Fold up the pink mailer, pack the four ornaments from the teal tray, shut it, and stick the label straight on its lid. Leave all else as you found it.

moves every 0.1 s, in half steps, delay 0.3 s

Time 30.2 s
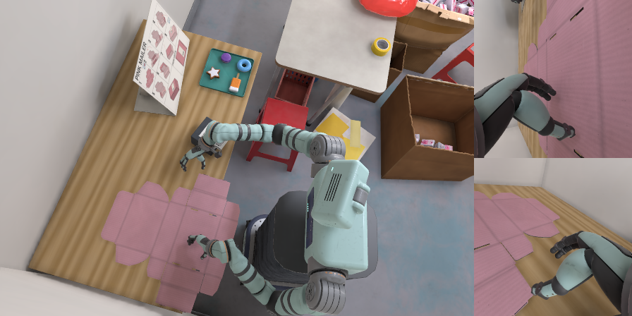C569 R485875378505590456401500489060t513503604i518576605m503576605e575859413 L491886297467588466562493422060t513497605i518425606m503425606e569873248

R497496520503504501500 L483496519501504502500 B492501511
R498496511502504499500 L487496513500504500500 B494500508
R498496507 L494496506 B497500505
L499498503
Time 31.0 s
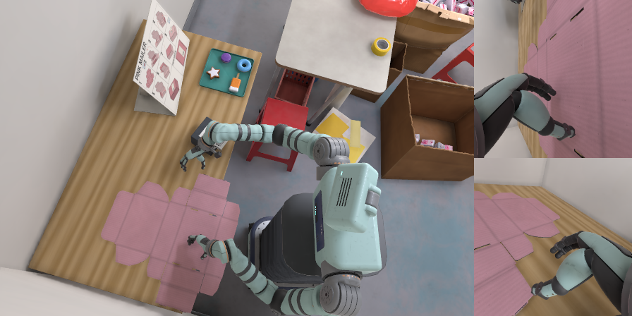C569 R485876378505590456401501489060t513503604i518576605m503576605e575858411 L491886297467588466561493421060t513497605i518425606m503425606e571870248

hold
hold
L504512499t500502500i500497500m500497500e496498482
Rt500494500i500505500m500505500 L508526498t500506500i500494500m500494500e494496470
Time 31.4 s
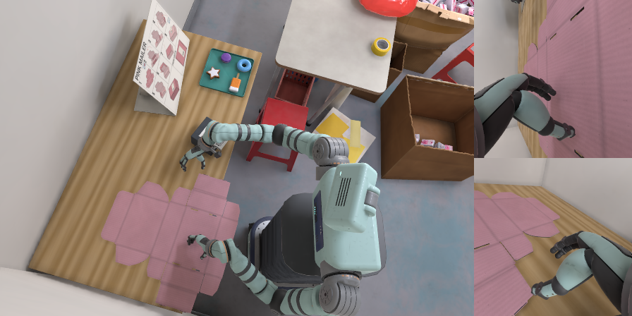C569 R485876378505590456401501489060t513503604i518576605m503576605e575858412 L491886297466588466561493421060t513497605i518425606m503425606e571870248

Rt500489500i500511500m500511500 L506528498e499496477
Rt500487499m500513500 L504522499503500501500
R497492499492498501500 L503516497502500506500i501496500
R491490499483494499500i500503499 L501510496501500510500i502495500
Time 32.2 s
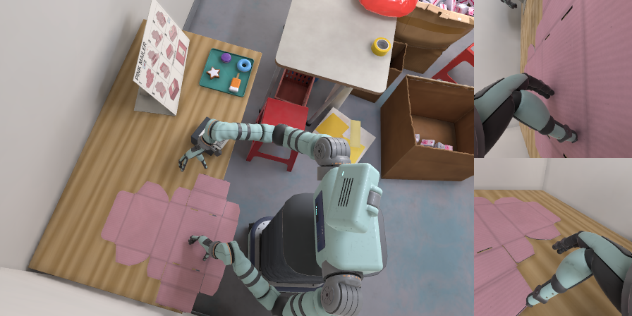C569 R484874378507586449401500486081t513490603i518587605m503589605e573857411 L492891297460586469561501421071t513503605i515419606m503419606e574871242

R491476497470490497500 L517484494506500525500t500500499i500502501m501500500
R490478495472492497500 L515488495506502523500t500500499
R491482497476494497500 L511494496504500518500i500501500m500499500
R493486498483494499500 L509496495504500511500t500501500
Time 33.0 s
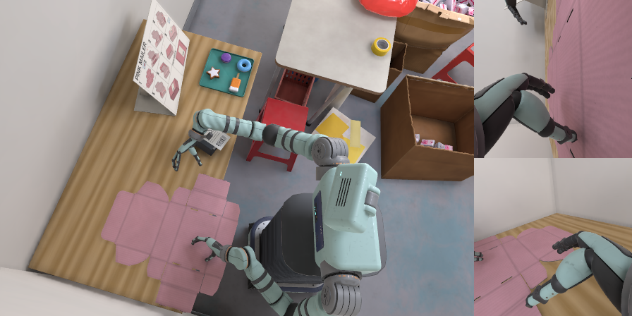C569 R479866377519559421404496474081t513490603i518587605m503590605e565853409 L496887296437574475558523422072t513503604i518418606m503418606e586874236

hold
hold
R501496497
R503496495
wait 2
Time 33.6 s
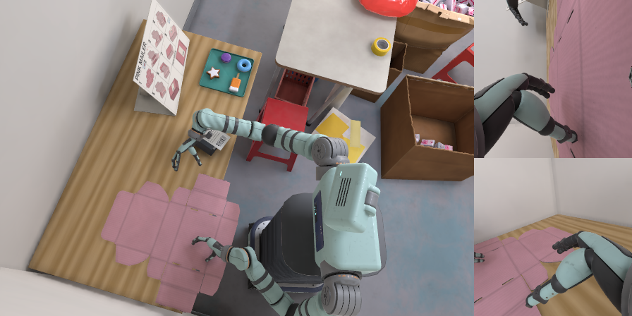C569 R479866377519559421404496474081t513490603i518587605m503590605e565853409 L496887296437573475558524422072t513503605i518418606m503418606e586874236

hold
L499500503498500492500
L496500508495500485500
L494500513495500478500
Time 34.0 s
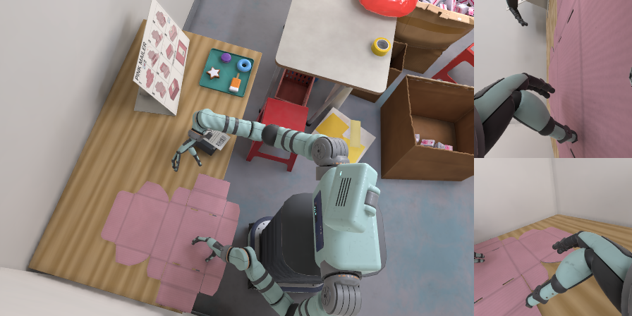C569 R479866376519559421404496474081t513490603i518587605m503590605e565854409 L496887296437573475558524422072t513503605i518418606m503418606e586874236

L492502515493500473500
L492502515493500471500e449486529
R502496499 L492500515493500471500e443478519
L496500512494500475500e450478514
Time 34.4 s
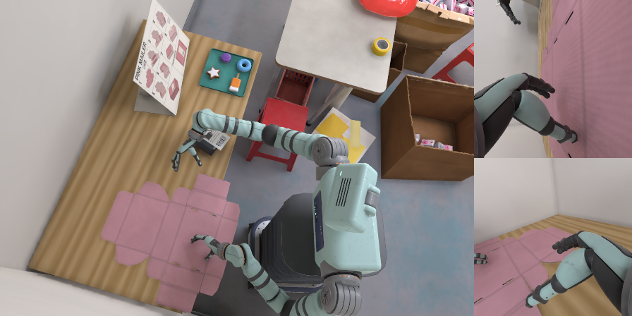C569 R479866376519559421404496474081t513490603i518587605m503590605e565854409 L494889298449581471561511421072t513503605i518418606m503418606e579873241

L498502507494500481500e464484512
L499512503497500490500
L501518502
L501518497502500508500
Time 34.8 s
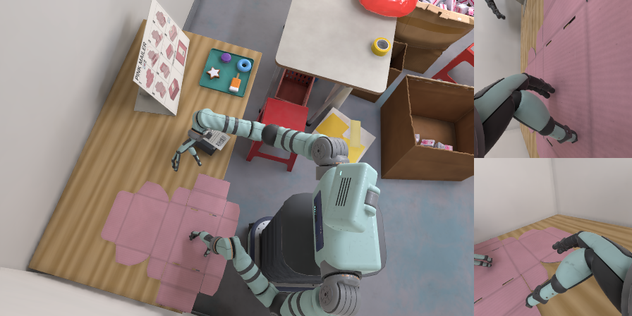C569 R479866376519559421404496474081t513490603i518587605m503590605e565853409 L493890301465588467562495421072t513503605i518418606m503418606e569869245

L501516496503500516500i502498500
L502512493503498522500i503498499
L503508495505498528500
L504506494509500533500i504498499
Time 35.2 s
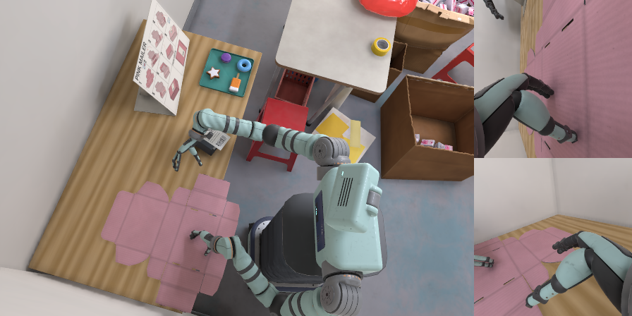C569 R479866376518559421404496474081t513490603i518587605m503590605e564853409 L494891302459586470561501421072t513503605i515420606m503418606e571870243

L508506491510502537500t504497501
L508506491511502539500t505496501i503499500
L506506494511502539500t506496501
L504506494512502536500t507496501i502501501
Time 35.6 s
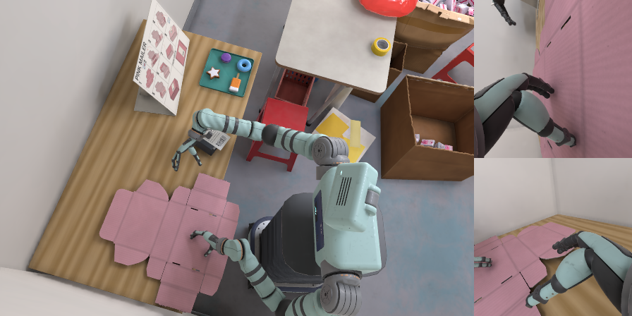C569 R479866377519559421404496474081t513490603i518587605m503590605e564853409 L494891302441576473560519422075t509505604i518417605m503418606e579872238

L504506494512502536500i501502501e546512500
L504508494510502537500t508496501
L503508495509502535500t508496501e542510512
L501508496509502529500t509495501i500503501e529506512
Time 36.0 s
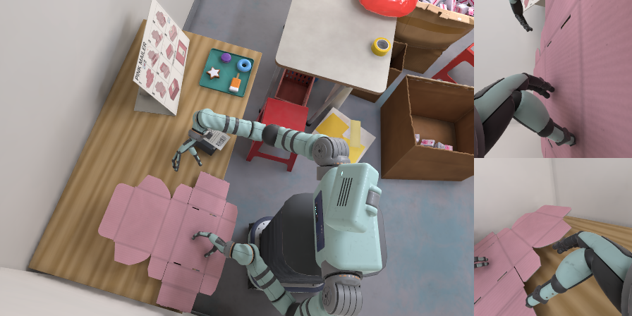C569 R479866376519559421404496474081t513490603i518587605m503590605e564853409 L495890301422559478552541425075t509504604i519416605m503418606e589875237

L499508498507502521500t509495501e521504512
Lt510495501i500504501e511502507
L497506499501502504500t511495501
Lt512495501i500505501
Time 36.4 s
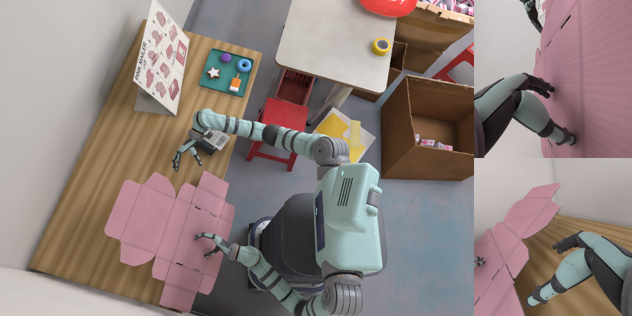C569 R479866376518559421404496474081t513490603i518587605m503590605e564853408 L496890301412543481542555427074t509504604i518416605m503418606e596877240

Lt513495501i500506501
R499498496 Lt514495501
R493498484497494499500 Li501507500
R485498467494486496500 Lt515495501
R478500452492482494500 Lt516494501
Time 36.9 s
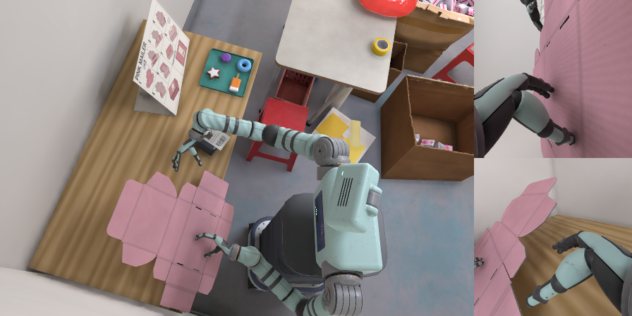C569 R479866376518559421404496474081t513490603i518587605m503590605e564853408 L497890301411541481541555427074t509503604i517416605m503418606e597877240

R473500444490478495500
R474498441491480497500 Lt517494501i502505501
R480496445493486498500
R486494452497492499500 Lt518494501i502505502
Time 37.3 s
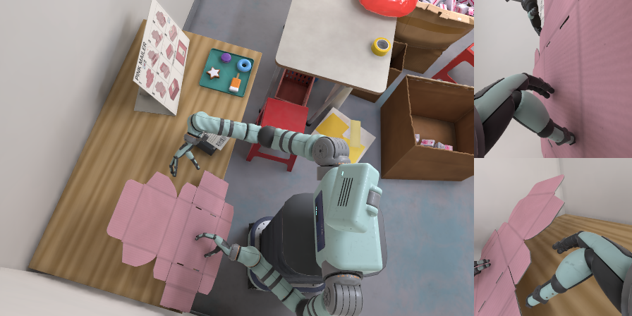C569 R476866368529554421407497464081t513490603i518587605m503590605e554849402 L497890301411541481541555427073t509504604i517418604m503418606e597877240

R491490459 L494506500502502499500
R498490475 L494506500500502494500t519494501
R503490491 L492504501498500488500
R500496500i500502499 L488504502498500480500t519494500
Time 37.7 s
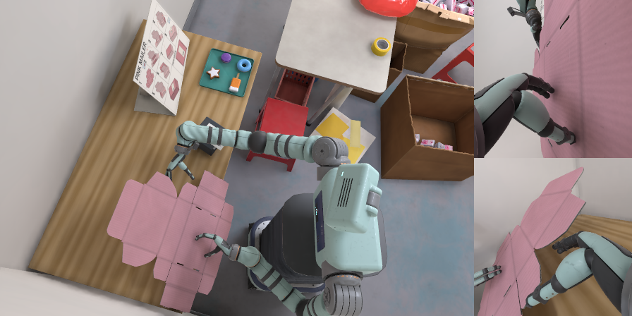C569 R473865357538550422411496455081t513490603i518587605m503590605e548845396 L497890301411541481541555427072t510503604i518418605m503418606e597877240

R496504501i500503499 L486504502494500470500
R496506501 L485506501493500466500
R498506501503498501500 L485508501493500465500t515495500
R502506499504498501500i501503499 L485510501490500463500t513495500
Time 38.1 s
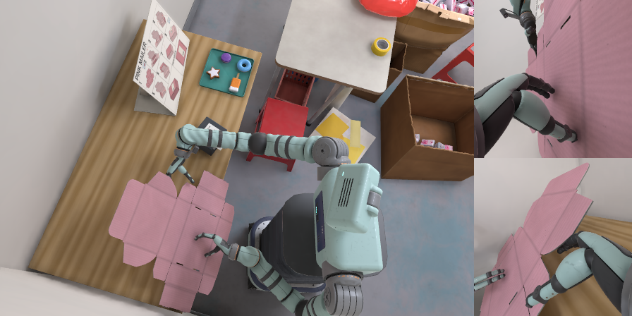C569 R473864355537550422411496455081t513490603i518587605m503590605e549846396 L496890301416551480547548426071t514503605i517419606m503418606e593876238

R506506498504498501500 L485512501489498461500t511496500
R510506497505498503500i502500500 L485514501489498461500t508496500
R513506494505498503500 L485516501489498461500t507497500
R518506492507496502500i502498501 L487516498488498462500t506497500i504503501
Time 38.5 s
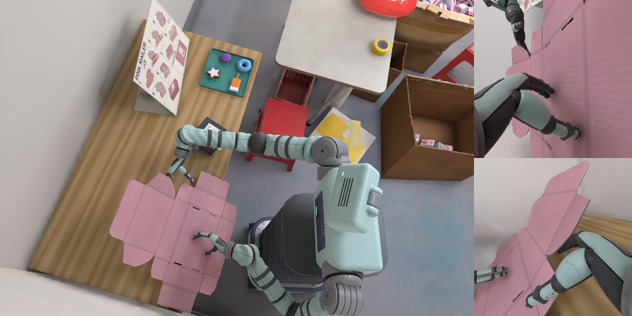C569 R474866355538552423411497454081t513490603i517591603m503590605e549847396 L495889301432569477556529422070t519502605i516419606m503418606e583873237

R527506491507496502500 L489516497488498462500t505497500
R537502490510496505500i503498501 L491516499489498468500t504497500i505502501e458484518
R544498488515496506500i503497501 L495516497491498473500t502497500i505501500e457480504
R553492483517496507500i503496502e540528514 L498514494494498483500t501496500i506500500e475486500
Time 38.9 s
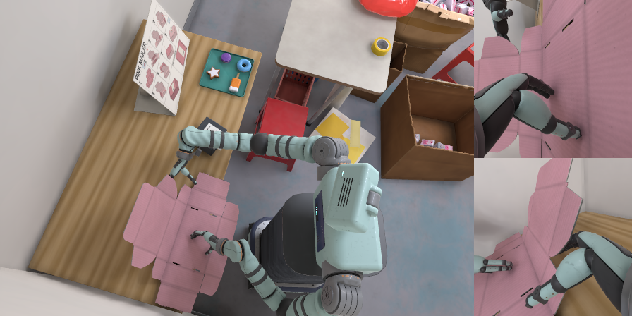C569 R477868354539556427412499453081t513489603i517592603m503590605e553850397 L494890302452583471561508421071t520502605i516420606m503418606e574871243

R556492479518496509500 Lt496499500i506499500
R557498481518496509500i501495502 Lt493502500
R557504481518498509500 Lt493503500i507500500
R555512482518498511500 L499516496t495503500i507500500
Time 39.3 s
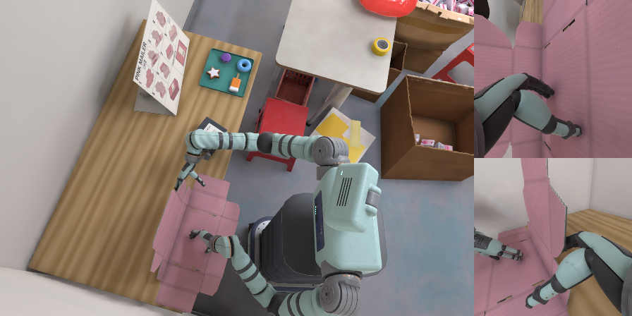C569 R487868351537566434413500451081t513489603i519591603m503590605e563857401 L493890302465588469561496421068t521500605i516420605m503418606e568868244

R549516482518498509500 Li508500500
R535514486513498506500i500497501
R519508494 Li508499501
R492496502497498497500 Li509499501
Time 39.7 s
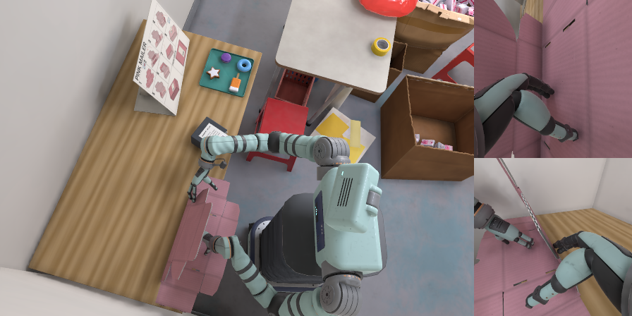C569 R500870348531577445413500451081t513489603i519589604m503590605e572861404 L494890302465588469562497421071t514503605i516420605m503418606e568868243

R465486509489498493500i500498501e470490491
R442484517479500488500e453482484 Li509499500
R427486522474500485500i499499500e444472483
R418496527474502485500e438466476
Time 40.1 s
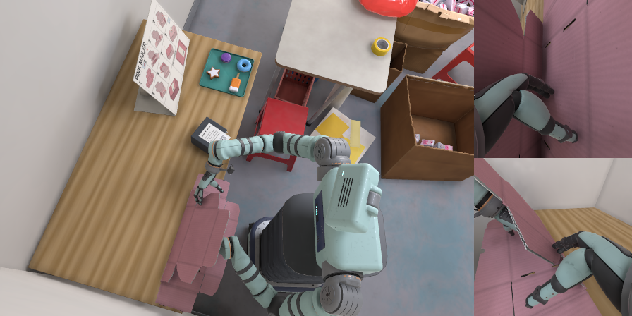C569 R501871347531579447414500450081t513489603i519588605m503590605e571861404 L494890302465588469562497421072t513503605i516419606m503418606e568868243

R417510529475504487500i499501500 Li509499500
R422524538476506491500i499503499
R436534548484508495500i500504499
R472530549498514501500 Li510498500
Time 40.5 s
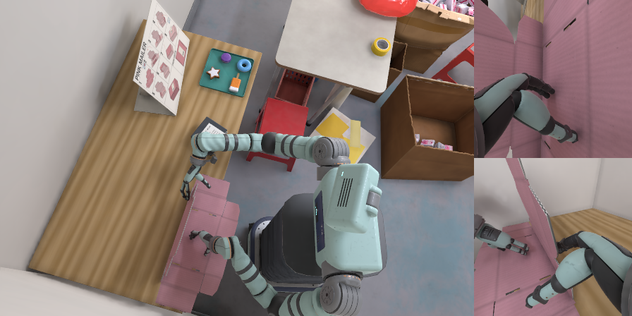C569 R485869352539563433413500450081t513490603i518585606m503590605e557854399 L493890302464588469562497421072t513503605i517420606m503418606e568868243

R507520546510520505500 Li510498499
R520510542513518506500i500501500
R519506532510514505500 Li509497499
R509504516
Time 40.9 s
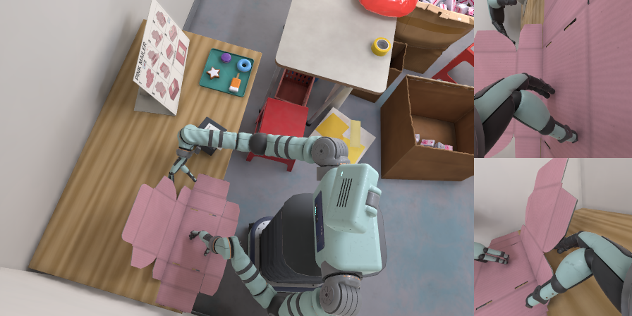C569 R476875361535556425410498457081t513490603i518588605m503590605e555851399 L493890302464588469562497421072t513503605i518420606m503418606e568868243

hold
Li510498500
R500498500
hold
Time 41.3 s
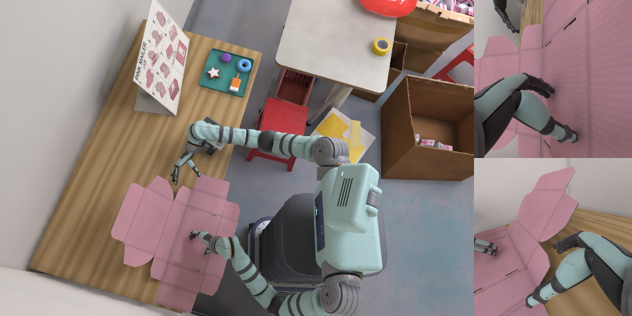C569 R479876367526562426406498465081t513490603i518589604m503590605e560854402 L493890301465588469562497422072t513503605i518419605m503418606e568868243

hold
hold
Li510497500
hold
hold
Li510496499
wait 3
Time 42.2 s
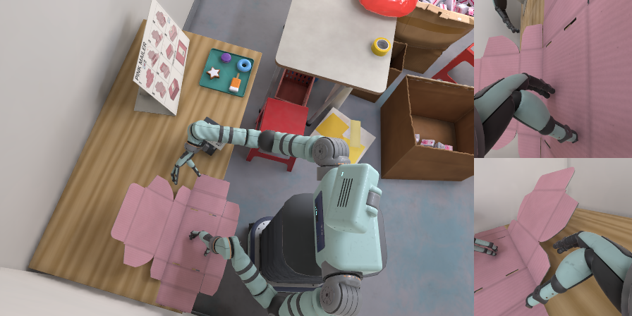C569 R479876367527562426407498464081t513490603i518589604m503590605e560854402 L493890301465588469562497422072t513503605i518419606m503418606e568868243

hold
Li510496498
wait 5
Li510496500
hold
hold
hold
hold
R516494492508496499500t500504501i500496501m500499500 L501496497i507498500
R536486482517492501500t500509501i500491501m500493500 L504476494496500495500t500496500i502504500m500504500
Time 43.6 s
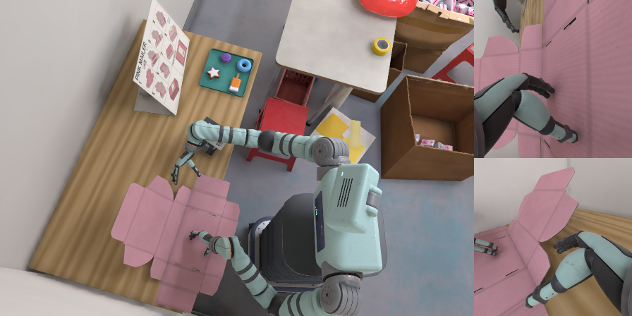C569 R479876367527562426407498464081t513490603i518589604m503590605e560854402 L493890301465588469562497422072t513503605i518419605m503418606e568868243

R556478473524488503500t500509501i500487501m500488500 L512470486508494499500i497506501
R568474463528486503500t500507500i500494500m500488500 L522474476522488503500i495506500m500504500
R557482454530484507500t500505500i500496500m500495500 L527480466529486505500t499497500i497504500m500504500
R534492451529482512500t500501500m501500500e498502492 L527484462532486506500t499497500i499502500m500501500
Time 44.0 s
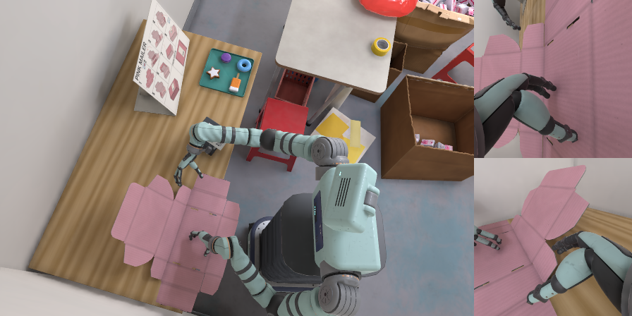C569 R485875364530570435408501460073t513497604i518580605m503584605e565856406 L494887300466589470563498423067t513501605i521421605m503421606e569869243

R517502448530482513500t500508501i500494500m500498500 L525488462531486505500t500486500i499508500m500505499
R507508445528482514500t500502500i500498500 L524488463531486505500t500500499i499500500m500500499
R507508445528484516500t500506500i500498500m500498500 L526488464532486506500t500492500i500506500m500504500
R508506447529484518500t500499500i500502500m500499500 L527488468532486506500t500505500i500497500m500499501
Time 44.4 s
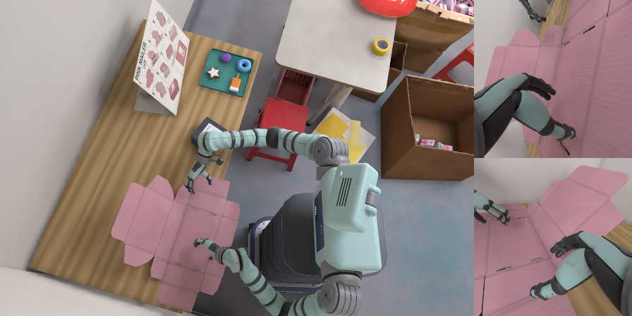C569 R494873354530585457414505449064t513501605i518576605m504578605e567857406 L500883293465593488571518432059t513496605i518425606m503424605e581872236

R505512446526482517500 L531490473530486509500
R498520442525480517500 L532492481527486512500m500498500
R490528438523478518500 L535496491526488517500
R484534438521476518500e477506442 L537500496526488521500
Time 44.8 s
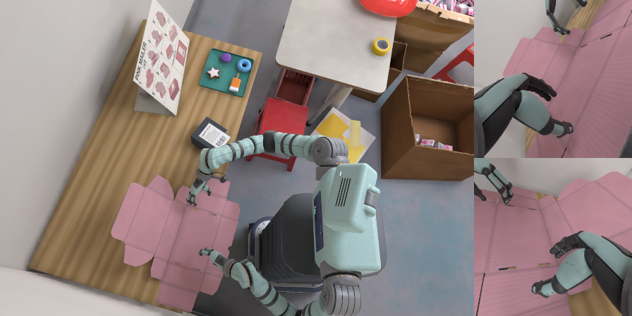C569 R494877343523595480420506440059t513504605i518575605m504576605e562856401 L505881287460592507576537446056t513494605i518426606m503425606e595874230

R483534440520478517500 L538502500525488524500
R486530446518482515500 L536504501522488522500
R491524461513486513500 L536520501518492517500
R494522475507490508500 L534536500513494513500
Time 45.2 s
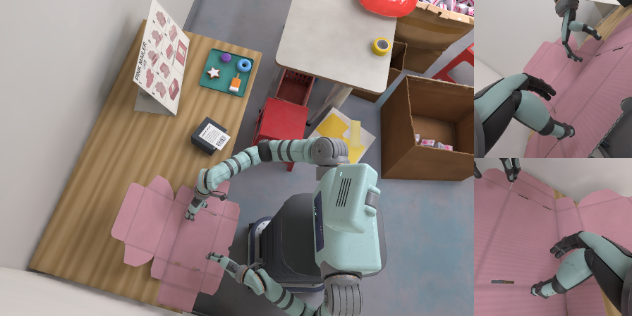C569 R491884330512599499431508428060t513503605i518576605m504576605e557857390 L512880286446582520573557463059t513496605i518425606m503424605e614875232

R496522489 L527542500
R501520497501498502500 L515540499503500501500
R503512501 L490524503
L471504507500500500500
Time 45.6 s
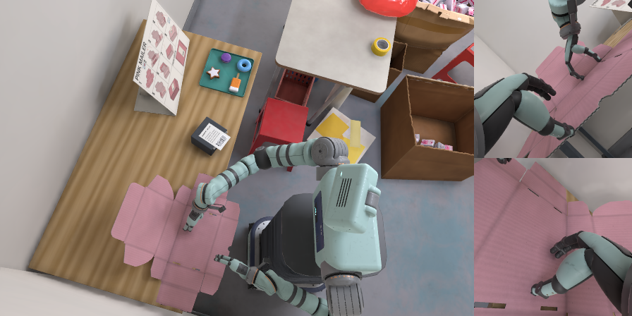C569 R488890324506600507436509423060t513503605i518576605m504576605e555857384 L519887286438575524569567472059t513496605i518425606m503424605e628873237

L467482509
L471464509
Ri501500500 L475446508
L473436509t500496500
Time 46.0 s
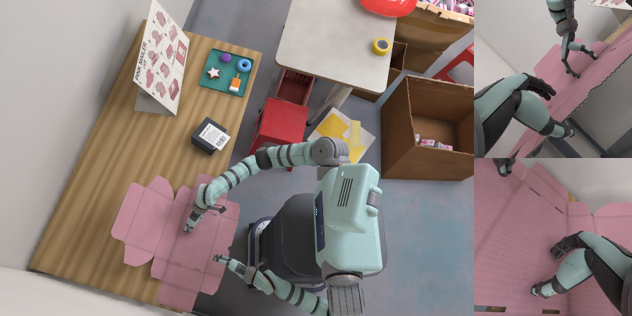C569 R488890324504600506437507423060t513503605i517575605m503575605e556858384 L515889287438574525569567472060t513497605i518425606m503424605e623875237

L464438512
L452446516t501491501e431506502
Rm501500501 L441460519498504494500t501490501
Ri502498501 L435476519494508489500t501490501
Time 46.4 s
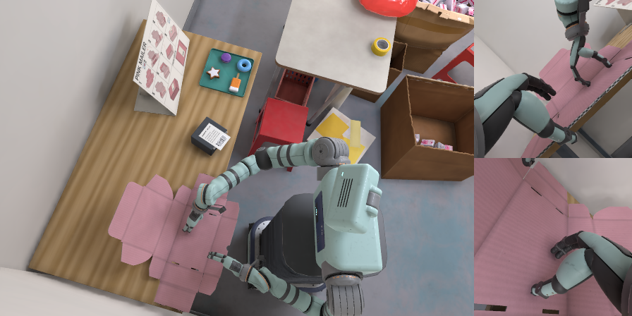C569 R488890324503600505436506423061t513503605i517577605m503576605e556858385 L509878289438575525569567472066t512503604i518425606m503424605e615876238

L433492522493512485500t502489501
L435504521493514485500t502488501
L447512517494512487500t501488500
L458516514494508489500t501488500
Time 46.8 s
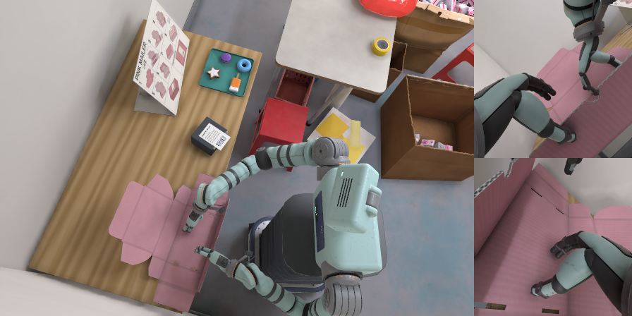C569 R488890324503600505436506423061t513503605i518577605m503576605e556858385 L496873293445580525572560466064t512501604i518425606m503424605e595876236

Ri502497500m502499501 L478510509t500489500
L492502502t500491500
L498500501
L500500500500500500500t500494500
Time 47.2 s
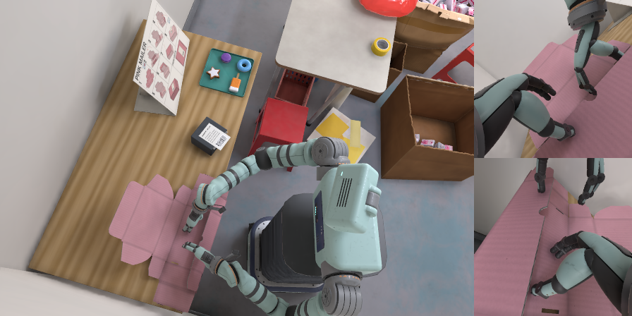C569 R488890324504600505436506423061t513503605i518576605m503576605e556858385 L487876296453585525574553460058t513495604i518425606m503424605e582872235

Lt499496500
Ri499499501 L498500501t499498501
Rm501499502 Lt499499501
Rm500499502 Lt499500501
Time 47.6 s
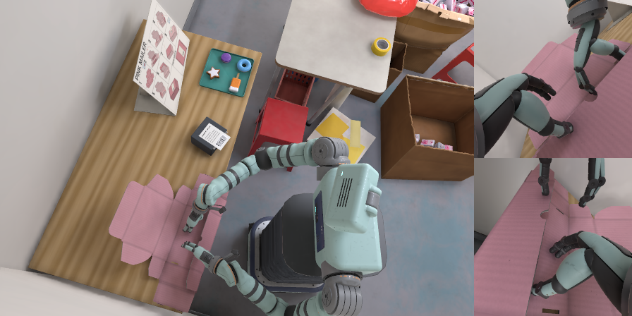C569 R488890324504600505436506423060t513503605i519575606m504576605e556858384 L487876296453585525575553460055t513492605i518425606m503424605e582872235

Ri499500500 L500500500499500498500t499502500i500498500m500498500
L504498499495502491500t499510500i500492500m500493500
Ri499500499 L508496498491504484500t499517498i500487499m500487500
Rm500500501 L511494496489504478500t499520496m500488500
Ri499501500 L514494498485504473500t500517495i500494499
Ri500501500 L518496498482504472500t500511496
